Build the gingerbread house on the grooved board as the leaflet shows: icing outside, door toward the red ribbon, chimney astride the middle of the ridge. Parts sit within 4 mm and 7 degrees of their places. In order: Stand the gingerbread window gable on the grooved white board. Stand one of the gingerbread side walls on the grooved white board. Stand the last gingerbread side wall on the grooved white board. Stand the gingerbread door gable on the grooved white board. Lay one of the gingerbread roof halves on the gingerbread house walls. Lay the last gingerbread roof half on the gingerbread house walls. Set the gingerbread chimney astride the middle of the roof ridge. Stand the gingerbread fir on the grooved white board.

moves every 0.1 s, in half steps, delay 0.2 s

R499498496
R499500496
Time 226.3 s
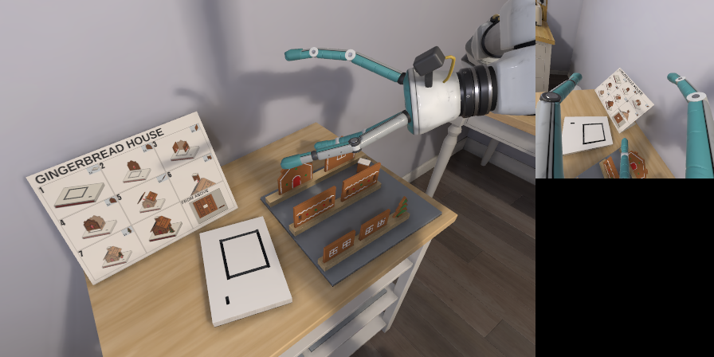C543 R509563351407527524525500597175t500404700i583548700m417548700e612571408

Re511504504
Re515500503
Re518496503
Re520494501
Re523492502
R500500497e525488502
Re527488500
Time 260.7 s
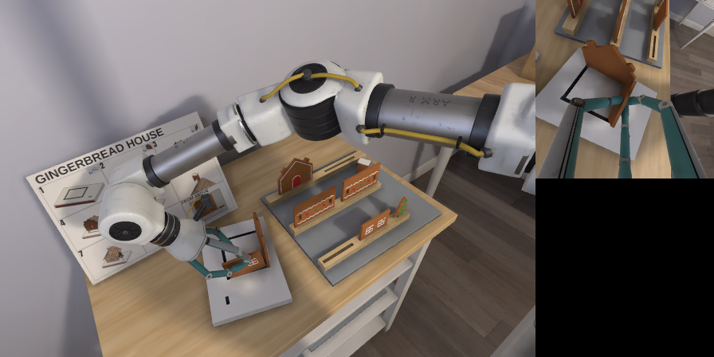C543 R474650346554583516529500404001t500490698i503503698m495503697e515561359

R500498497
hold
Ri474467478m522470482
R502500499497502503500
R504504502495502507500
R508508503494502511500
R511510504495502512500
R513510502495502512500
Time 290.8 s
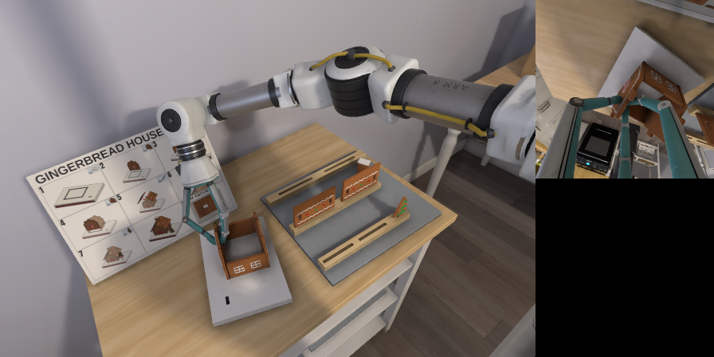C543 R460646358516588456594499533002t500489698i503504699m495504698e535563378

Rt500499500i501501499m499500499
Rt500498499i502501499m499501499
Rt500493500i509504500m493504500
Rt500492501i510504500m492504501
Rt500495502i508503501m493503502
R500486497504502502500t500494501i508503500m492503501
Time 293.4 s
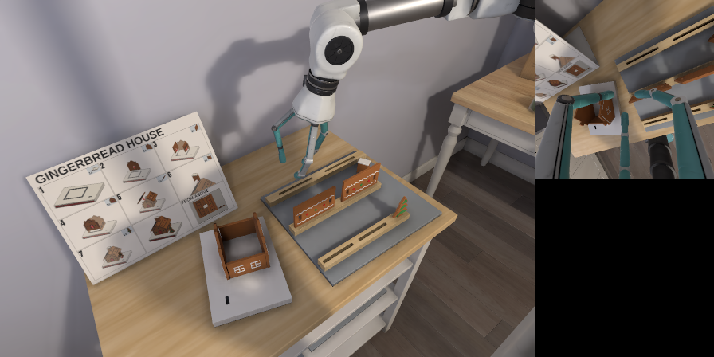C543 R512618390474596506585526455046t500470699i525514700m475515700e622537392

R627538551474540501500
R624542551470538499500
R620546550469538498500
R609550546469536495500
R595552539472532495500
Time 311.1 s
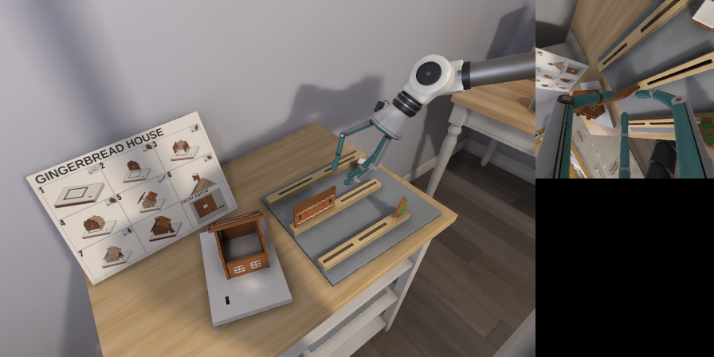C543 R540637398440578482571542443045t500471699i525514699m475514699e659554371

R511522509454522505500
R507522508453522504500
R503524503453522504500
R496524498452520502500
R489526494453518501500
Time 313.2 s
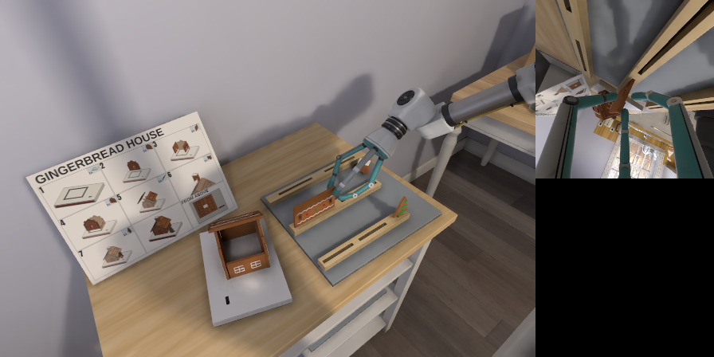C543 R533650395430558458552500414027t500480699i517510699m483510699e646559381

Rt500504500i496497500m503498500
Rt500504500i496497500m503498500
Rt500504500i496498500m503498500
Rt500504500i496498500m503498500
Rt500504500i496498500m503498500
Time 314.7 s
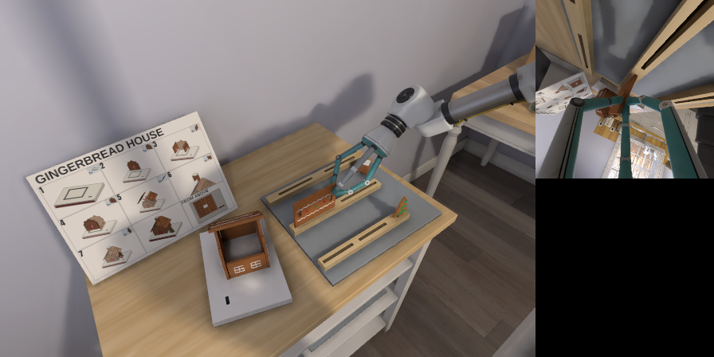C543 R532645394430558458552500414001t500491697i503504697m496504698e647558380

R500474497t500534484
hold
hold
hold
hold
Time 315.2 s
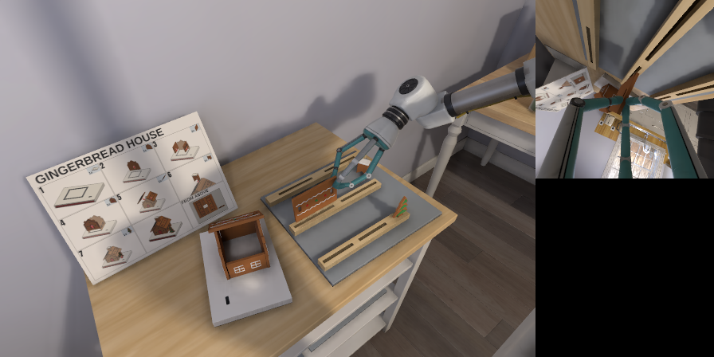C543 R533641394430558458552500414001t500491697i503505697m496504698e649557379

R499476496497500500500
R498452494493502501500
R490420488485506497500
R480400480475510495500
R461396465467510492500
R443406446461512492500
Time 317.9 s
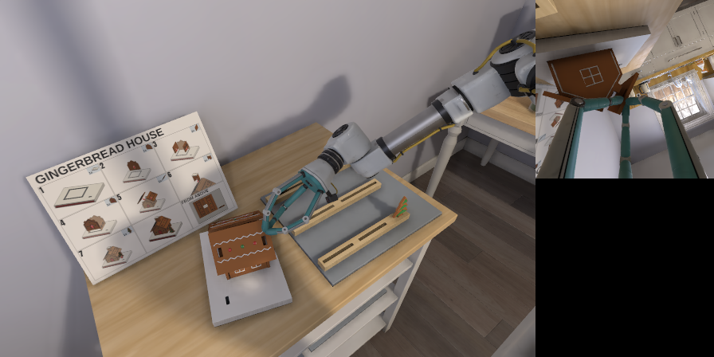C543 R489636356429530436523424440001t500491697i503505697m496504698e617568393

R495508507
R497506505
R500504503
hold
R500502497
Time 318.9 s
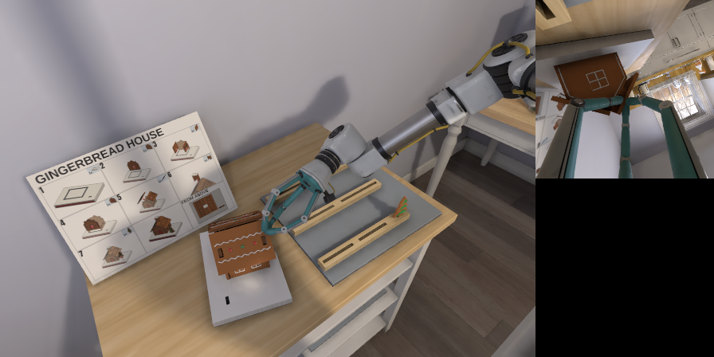C543 R488638358431530434523423440001t500491697i503505697m496504698e614569393

R500498500
hold
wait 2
R499500498
R500500500
R500502500
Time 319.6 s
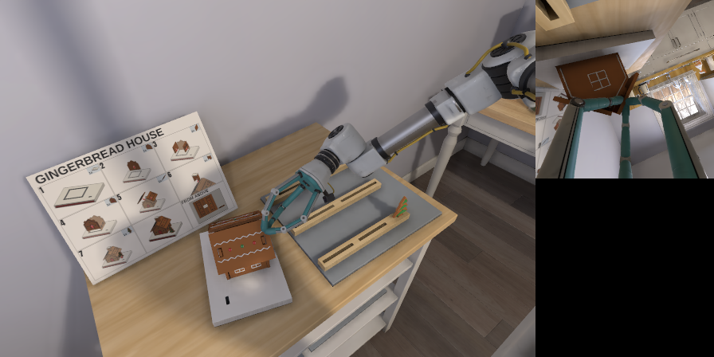C543 R488639359431530434523423440001t500491697i503505697m496504698e614569393

R500504500
R500504500
R498504501
hold
hold
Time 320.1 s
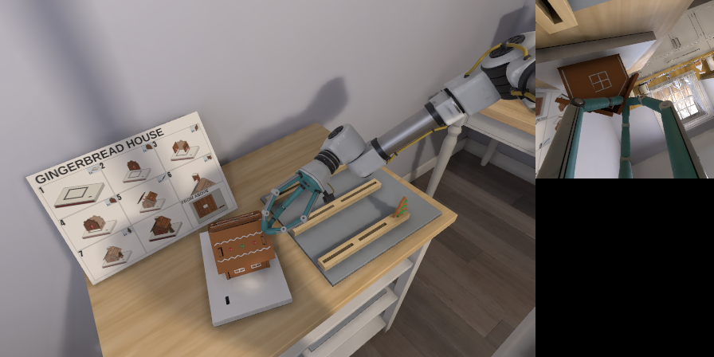C543 R488640359431530434523423441001t500491697i503505697m496504698e614570393

hold
Rt500526489i469480482m530481482
R500500497t500509497i489493495m511493495
Rt500499500i501500500m499500500
Rt500499500i501500500m499500500
Rt500498500i501500500m499500500
Rt500498500i501500500m499500500
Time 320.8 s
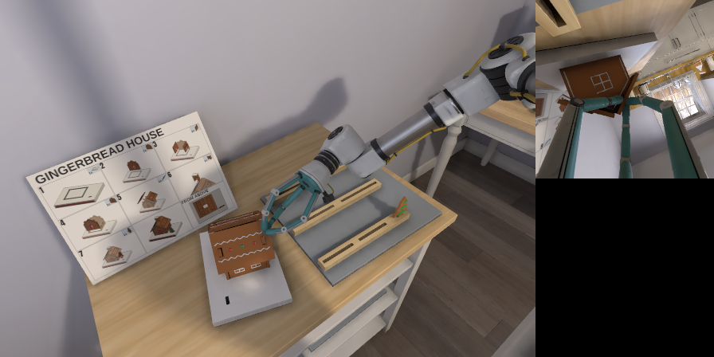C543 R488640360431530434523423441006t500489698i505507698m494507699e614570393

Rt500494500i507502500m494502500
Rt500492501i511503500m490503500
Rt500492502i512503501m489503501
Rt500493502i505501501m495501501
hold
Rt500496501
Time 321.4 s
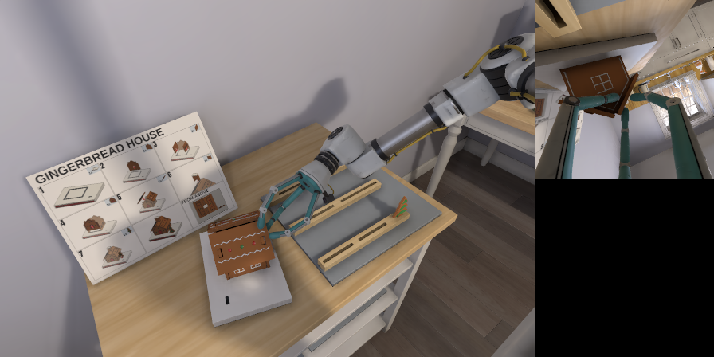C543 R488640360431530434523423441028t500478699i517510699m483510700e614570393

R504496499508498501500t500488500i506503500m494504500
R514492504524496500500t500481500i511506500m489507500
R527488513538494501500t500477499i514508500m486508500
R538488523547492502500t500491500i510506500
R550488533549492502500t500503500
R558488545552490502500t500509500
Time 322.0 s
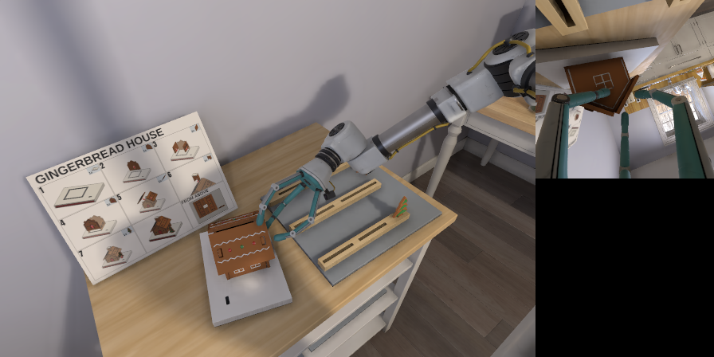C543 R491640361432538437525431432063t500454699i529517699m471517700e618565393

R567490553551488501500
R575490562552486499500
R583492568551486498500e566472475
R590492576550484496500e573484468
R598494582549484495500
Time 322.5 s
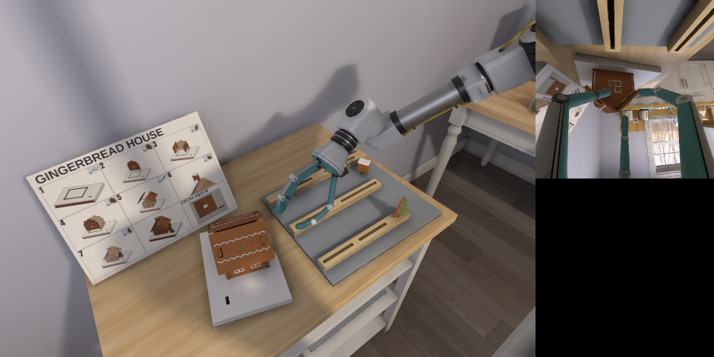C543 R503640372435557449531459414061t500462699i532519699m468518700e630557390

R602496587549482495500
R604498590547482493500
R606498591549480492500
R606500591547478491500
R604500592547478491500
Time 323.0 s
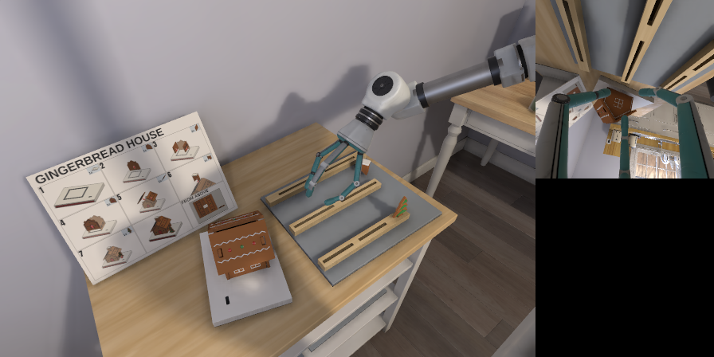C543 R523640390441573464540488409061t500462699i532519699m468518700e643555383

R601504589546478489500
R598504585546478489500
R592506582546476486500
R587508576545476485500
R579510569544476483500
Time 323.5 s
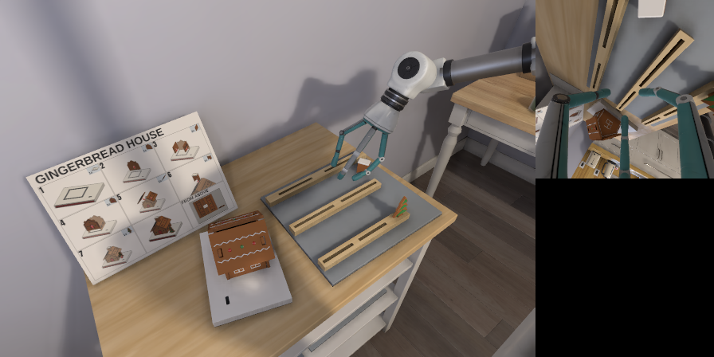C543 R544642410450585482553514417061t500462699i532519699m468518700e653554376

R571512563544476483500
R559512552544476483500
R548514546542474482500
R534516534541474480500
R524520524540474479500
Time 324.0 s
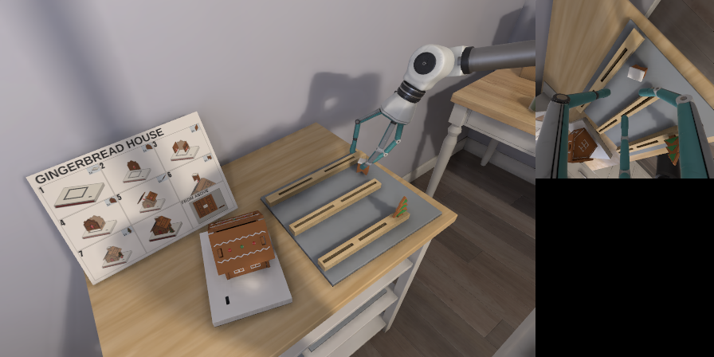C543 R560646426462592503570531435061t500462699i532519699m468518700e657554372

R513518515534480481500
hold
hold
hold
hold
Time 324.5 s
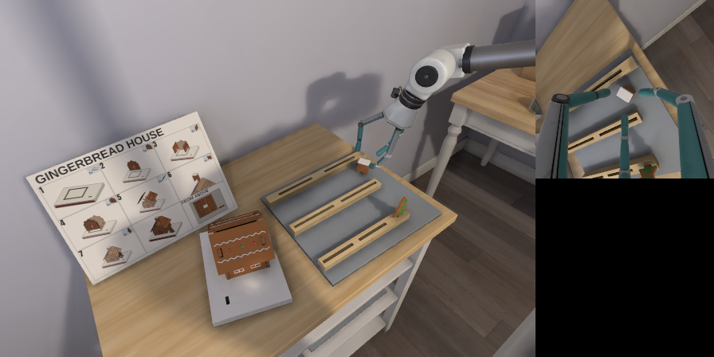C543 R564649430470594517580534451061t500462699i532519699m468518700e657554372

hold
R497504500500498500500t500505500i496498500m505497500
R494514502
R490528504t500505500i496498500m505497500
R487538506t500505500i496498500m505497500
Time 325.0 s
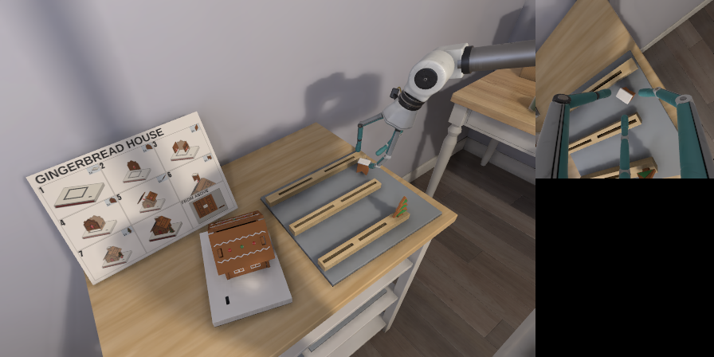C543 R563650431471594517581534452054t500467699i529517699m472516700e657554373

R487540506502498499500t500505500i496498500m505497500
R488538505t500505500i496497500m505497500
R489530502t500505500i496497500m505497500
R493524501t500505500i496498500m505497500e486498515
R494512500501500502500t500504500i496498500m505497500e491496508
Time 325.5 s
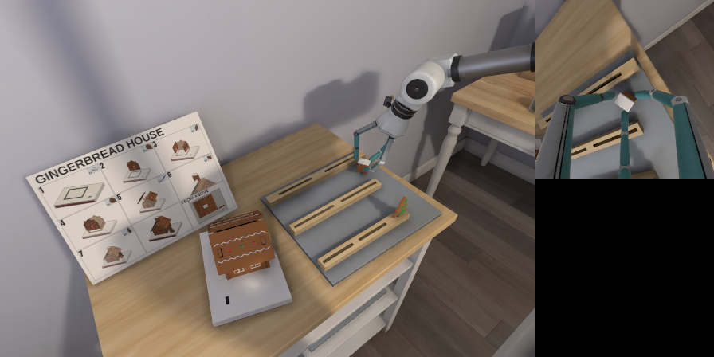C543 R561658432471594517582534453038t500475699i523513699m479512700e652555376

Rt500504500i496498500m505497500
Rt500504500i496498500m505497500
Rt500504500i496498500m505497500
Rt500504500i501500500m501500500
Rt500502499i497498499m505498498
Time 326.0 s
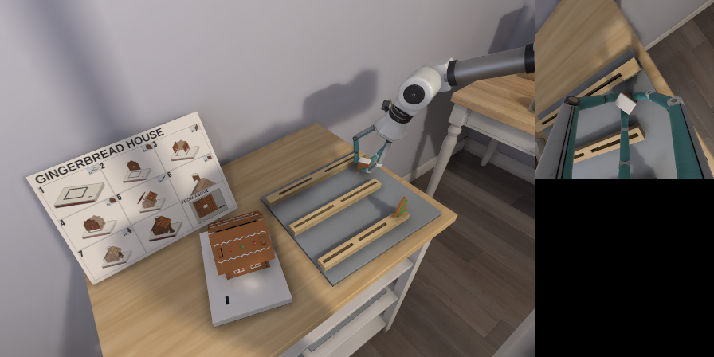C543 R560660433470594518581535453025t500481699i518511699m486508700e651554377

R500494494t500507497i490494496m512494495
R500488494t500512496i483490494m518490493
R499476496t500512496i482491494m518489493
R499466496t500509497i485493495m514492494
R500462497t500506499i488495497m512494496
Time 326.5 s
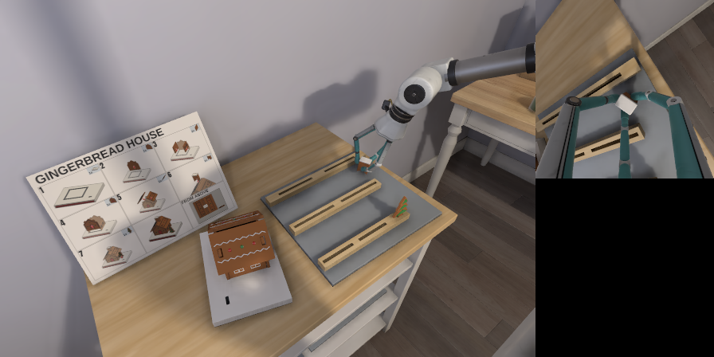C543 R560658433470594518581535453020t500484698i517509699m488507699e652554377

R500464497
R500472497
Rt500506498
hold
hold
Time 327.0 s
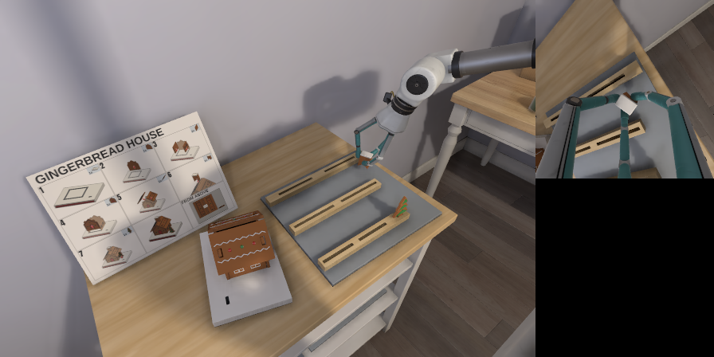C543 R561653433470594518581535453021t500484699i518510699m487507699e653553376

hold
R487480485504510505500i487496496
R469464471508520509500
R445446449513526512500
R424438431515528514500
R406438420510526512500
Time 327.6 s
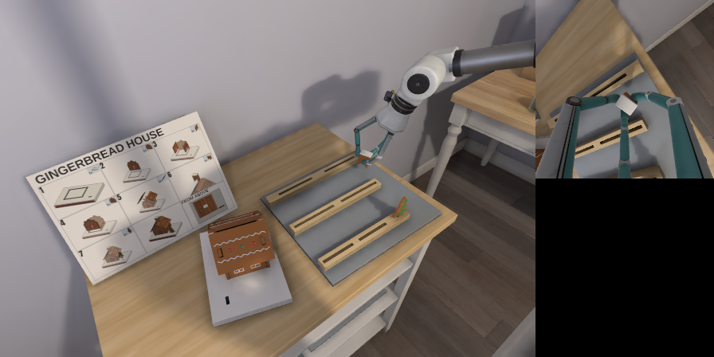C543 R557649430469592523576539448021t500484698i517510699m487507699e655553374

R396438413509524511500
R390442410505522509500e440478547
R389446408504520507500
R387450407502520506500m514495495
R386456405501518504500
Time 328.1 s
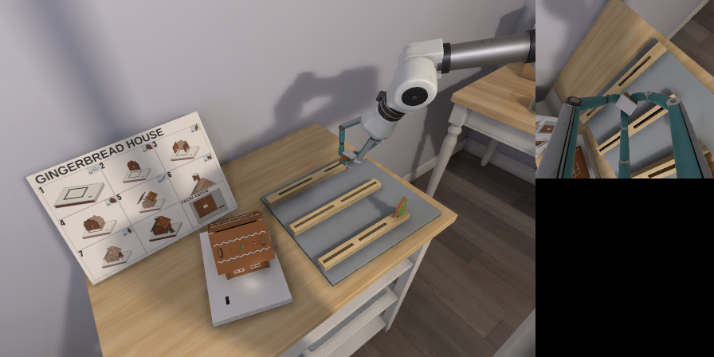C543 R539638416467588533565547440021t500484698i517510699m487507699e646550381

R385458407500518503500
R385460407498518501500e351452558
R383462405497518500500e336448549
R383464405496518498500e333448539
R383466405495518497500e329460526
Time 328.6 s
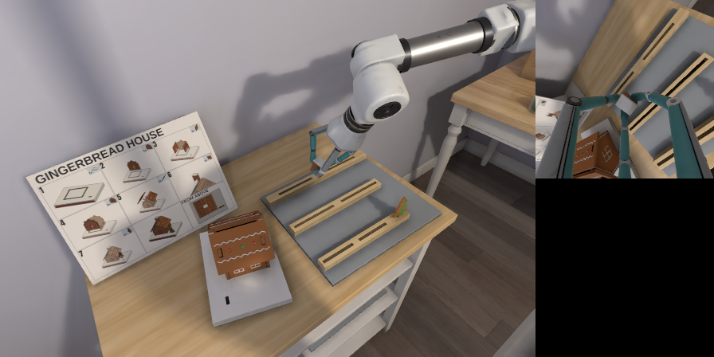C543 R517630399469587538556549433021t500484698i517510699m487507699e619543393

R383468405492518497500e328466512
R382472404490518495500
R381474405489520494500
R382480407489522491500
R383484408488524489500
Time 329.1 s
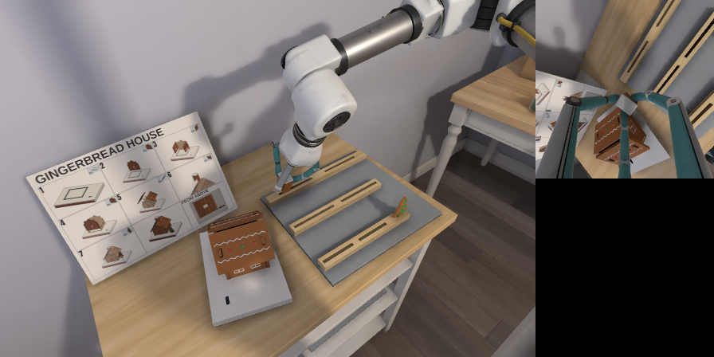C543 R492624379477590537547543423021t500484698i517510699m487507699e582536396

R392496419485526486500e350506458
R406506428483528483500e368512455
R429518448483526483500
R453528464485524486500
R474524480
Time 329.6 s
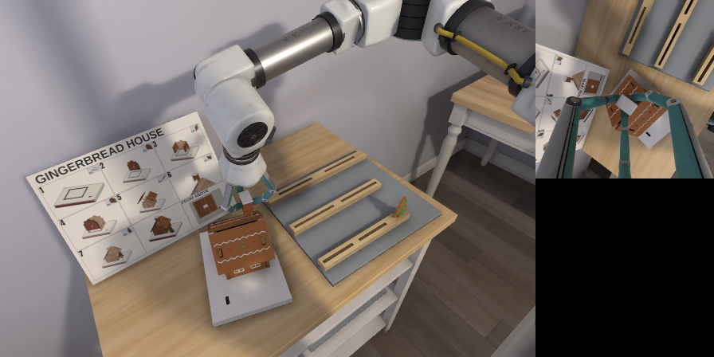C543 R474623365491595531537532413021t500484698i517510699m487507699e552537387

R489514491496508495500
hold
hold
R500498497t500505499i487495496m515495495
hold
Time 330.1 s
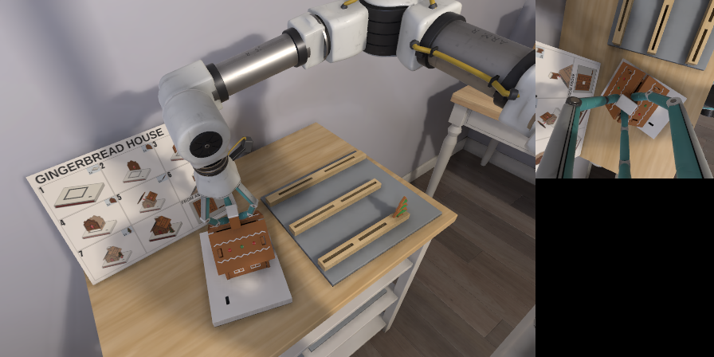C543 R470627361498596527531526408021t500484698i517510699m487507699e546540385

hold
R500502497
R502506496
R502510496498498501500
R502510496
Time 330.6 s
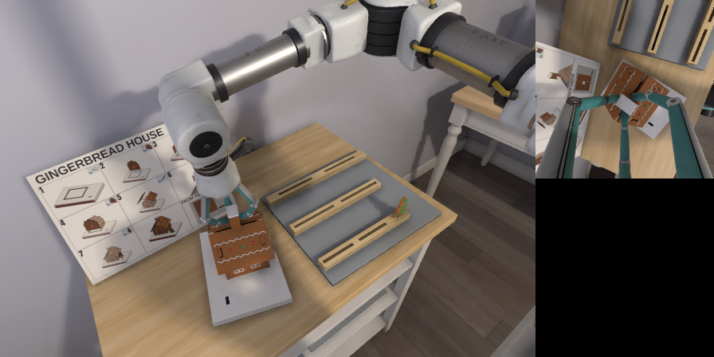C543 R470628361498596527531526409021t500484699i517510699m487507699e546540385

R502508499
R502506499
R500504497
hold
hold
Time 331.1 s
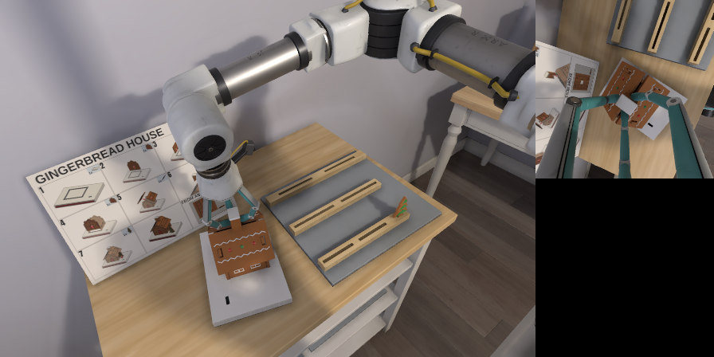C543 R470630361498597526532525409021t500484699i517510699m487507699e547541386

R500500497
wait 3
R500494497
R499492496
R499486496
R499484496
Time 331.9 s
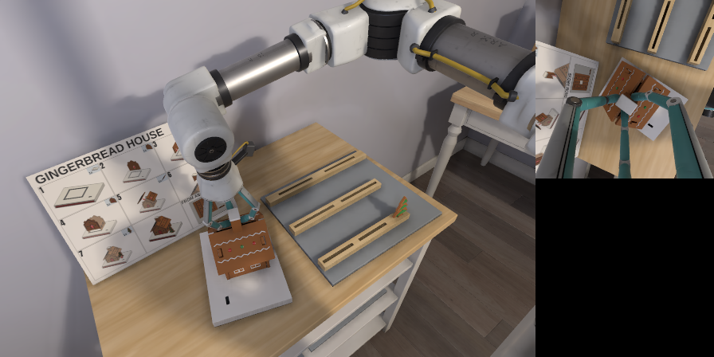C543 R470630361498597526532525409021t500484699i517510699m487507699e547541386

R500482497
R500486497
Rt500504499i486495496m516495494
R500494497
hold
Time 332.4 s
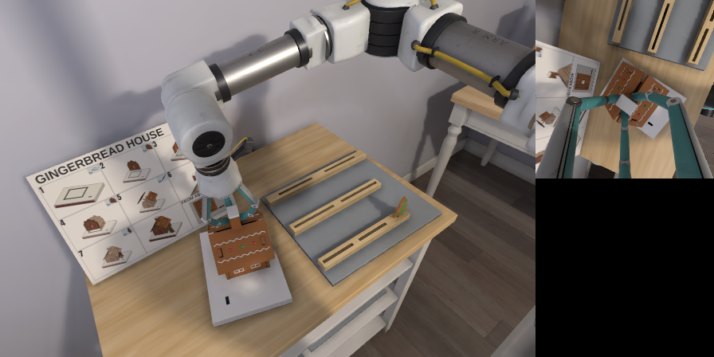C543 R470628361498597526532525409021t500484699i517510699m487507699e547540386

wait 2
R500502497502498499500
R502506496502496499500
R502510496502494499500
R502512496503494500500
R502510496
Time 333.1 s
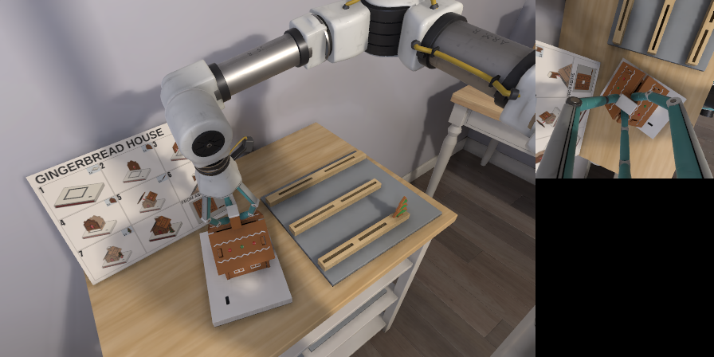C543 R470628361498596526533526409021t500484699i517510699m487507699e547540386

R502508496
hold
R500502497500498500500
hold
R500500497
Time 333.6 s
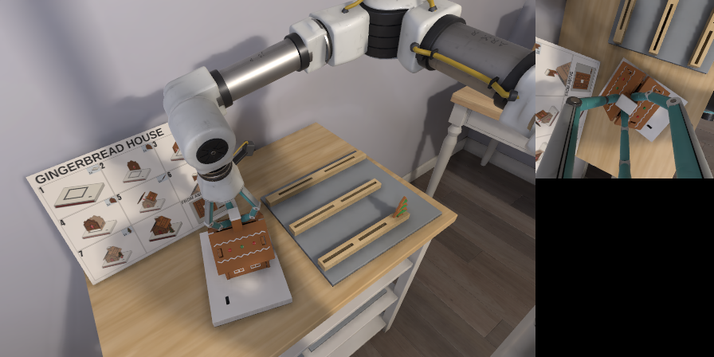C543 R470630361497596527535527410021t500484699i517510699m487507699e547541386

hold
hold
Rt500502499i493498498m508498497
R500500497t500499500i500500501m500500501
Ri501500500m499500500
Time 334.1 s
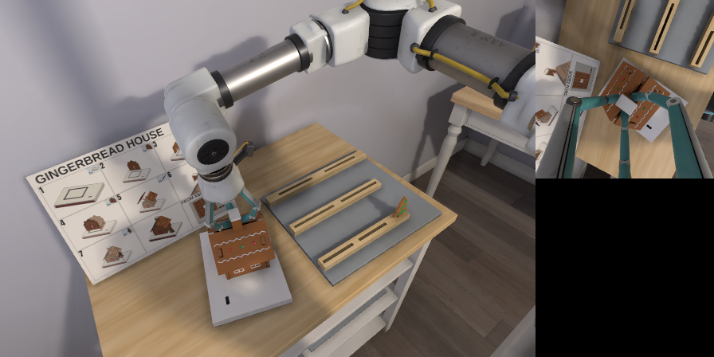C543 R470630361497596527536526410021t500484699i517510699m487507699e547541386

Rt500498500i501501500m499501500
Rt500498500i501501499m499501499
Rt500497500i502502500m498502500
Rt500492500i507504500m491506500
Rt500489500i509505500m488507500
Rt500491501i506503500
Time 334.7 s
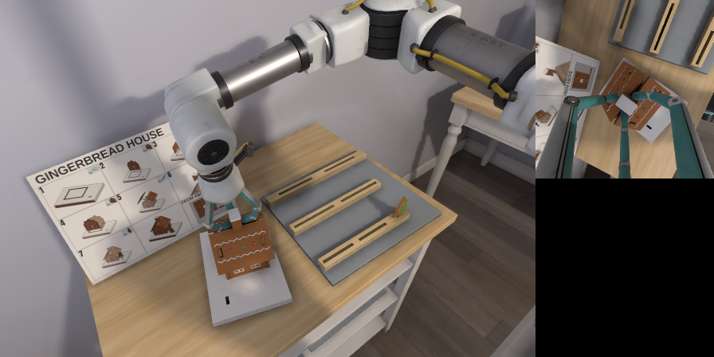C543 R470631361497596527536526410033t500478699i522513699m482510700e547541386

Ri502501500
R502484496501500504500t500501500i498499500m501500500
R506460492502498509500t500502500
R525432492503496519500
R553412491504492529500
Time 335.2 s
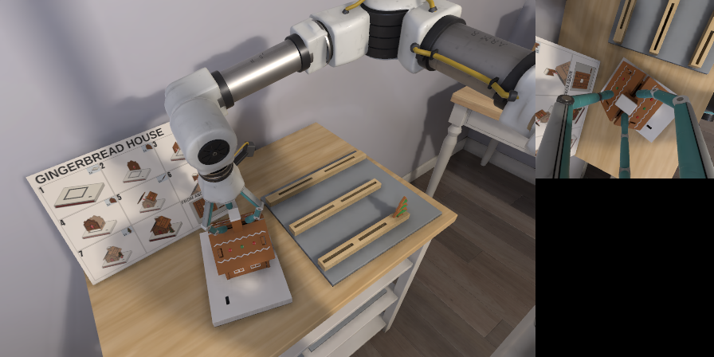C543 R470629361495596527535527410047t500470699i526515699m474515699e548541386

R588414498503490534500
R622434506505488536500
R644462513506488532500e697490541
R653488518507490526500e705508529
R653506521504492517500e705520513
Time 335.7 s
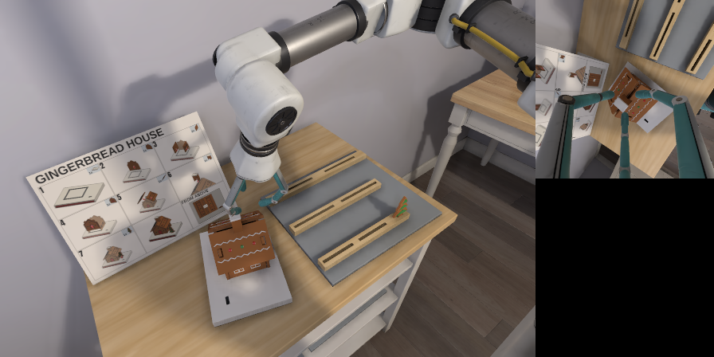C543 R486615362473592529534537414046t500471700i526515699m475515699e575534394

R652520522504494507500e694530498
R647528523503494497500e683536485
R642532523504496486500e660530477
R639538523503498476500
R634542524503498463500
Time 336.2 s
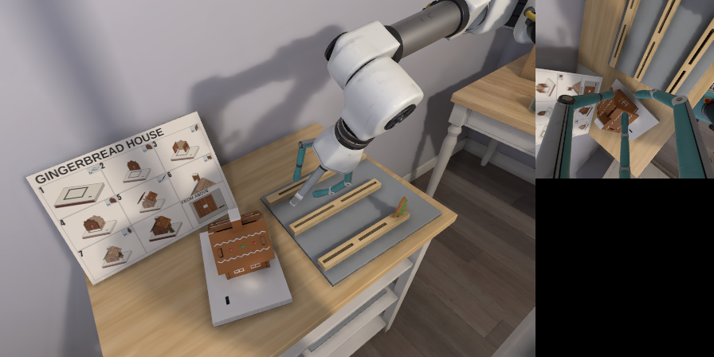C543 R518619368467589530537542417046t500471700i526515699m475515699e612539395

R626544523502500456500
R616544524501502449500
R603544521499504448500
R594544519500504445500e484504506
R584544517500504445500
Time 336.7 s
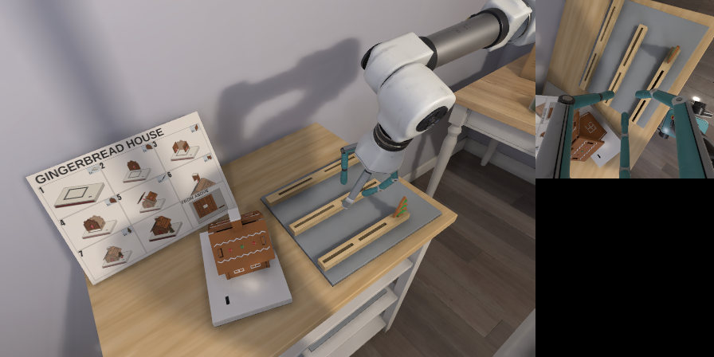C543 R542627373491595531546531417046t500471700i526515699m475515699e624543391

R578544517500504445500
R571546518500504445500
R567550516498504446500
R560550514499504450500
R549546513500504457500
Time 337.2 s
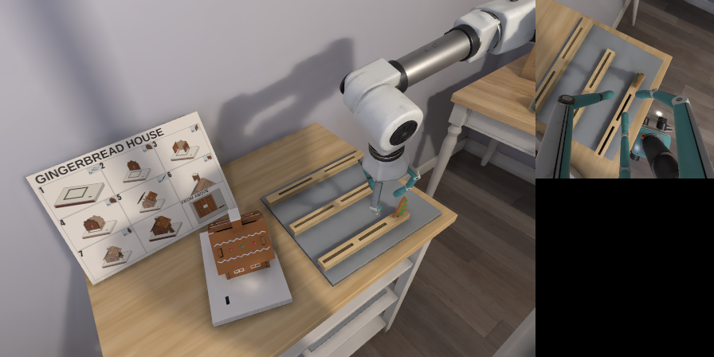C543 R561638377530591529552510415046t500471700i526515699m475515699e615545394

R535536510501502470500
R520522504500502482500
hold
hold
hold
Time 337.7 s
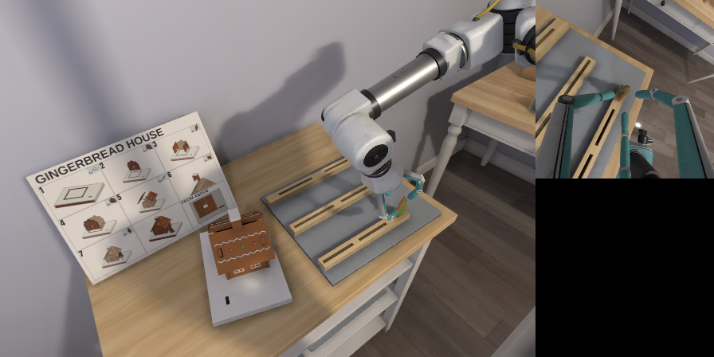C543 R568643379546584529552501415046t500471700i526515699m475515699e607548396

hold
R504504499t500505500i496498500m504497500
R508512501
R515524505501498502500t500505500i496498500m504497500
R519532510t500505500i496497500m504498500e522508494
R522536510t500505500m504498500
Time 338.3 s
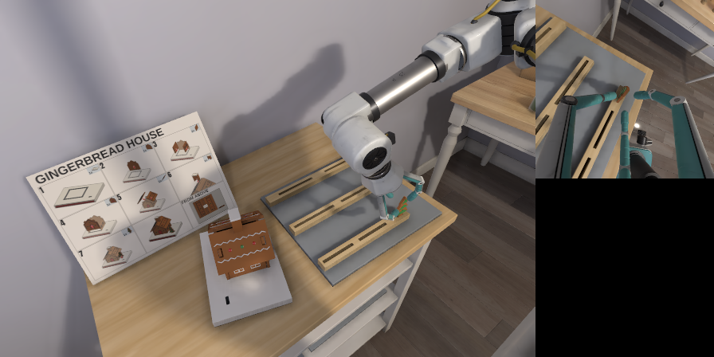C543 R569645380546584529552501415036t500476700i522513699m479512699e608549396

R519536510t500505500i496498500m504498500
R518532508t500505500i496498500m504498500
R517530507t500505500i496498500m504498500
R515524505t500505500i496498500m504498500
R511518504t500505500i496498500m504498500
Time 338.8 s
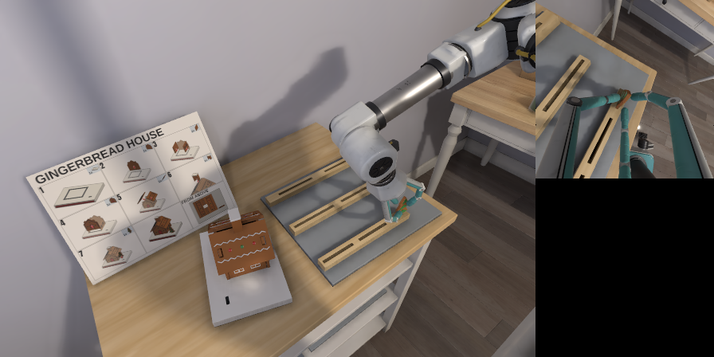C543 R573652382545584529553501415021t500485700i516509699m485509699e611551396

Rt500505500i497498500m504498500
Rt500505500i497498500m504498500
R502500499t500500499i496497500m500499500
Rt500499499
Ri496497500
